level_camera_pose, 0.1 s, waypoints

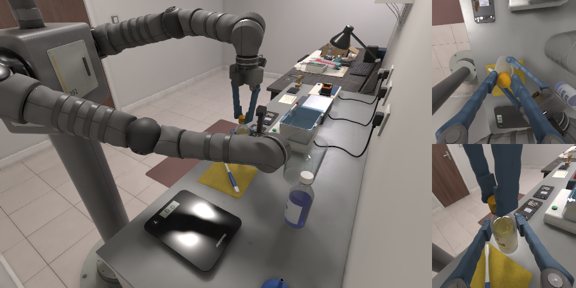R 85 404 659, -16 34 93, 99 -1 17, 48. L 85 338 659, 0 100 0, 66 0 -75, 28. Camera 526, -1 56 83, 100 2 0
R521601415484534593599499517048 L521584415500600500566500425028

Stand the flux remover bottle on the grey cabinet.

R521601415484534593598500518039 L521584415500600500555500417018
